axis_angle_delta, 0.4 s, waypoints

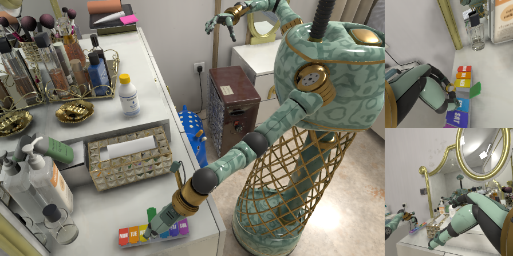R 341 -90 1208, -8 91 -41, 87 27 42, 81, tips 13 -10 103, 18 89 104, 3 90 105. L 472 518 970, 28 -20 -94, -56 -83 0, 9, tips 14 -23 90, 15 -53 92, 5 -37 57. Camera 342 823 1614, 9 -72 -69, -99 -11 -1

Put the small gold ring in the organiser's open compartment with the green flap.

right position: 0.0 0.1 0.0; rotation: 0.98 0.06 -0.18 0.1
left position: 0.2 -0.1 -0.3; rotation: -0.91 0.20 -0.36 0.1; gripper: 0.7; thumb: 0.0 -0.1 -0.1; index: 0.0 0.3 -0.1; middle: 0.0 0.0 -0.1
